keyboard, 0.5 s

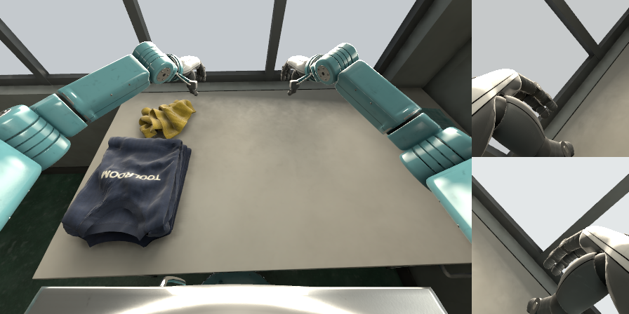R 181 373 571, -7 95 31, -21 -32 92, 47, tips 15 16 124, 21 78 125, 4 78 125. L -130 373 570, 9 95 30, -28 31 -91, 47, tips 15 -16 124, 21 -78 125, 4 -78 125. Base. Head 0 55. Camera 1305, 0 82 57, 100 0 0

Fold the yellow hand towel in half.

R> x1 L> a22 f2 s9 k2 e1 j1
